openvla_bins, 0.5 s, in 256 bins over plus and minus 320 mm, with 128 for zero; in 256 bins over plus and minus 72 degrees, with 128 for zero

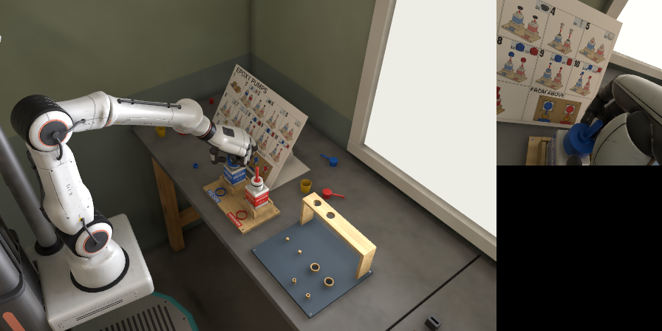R -48 -16 1474, 1 63 78, 98 -15 10, 30, tips 23 31 156, 23 102 158, 9 62 105, -14 57 94, -31 56 84. Base. Camera 1942, -1 -73 -68

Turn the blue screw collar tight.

128 128 128 128 107 108 54 128 128 128 128 128 128 128 128 128 128 128 128 128 128 128 128 128 128
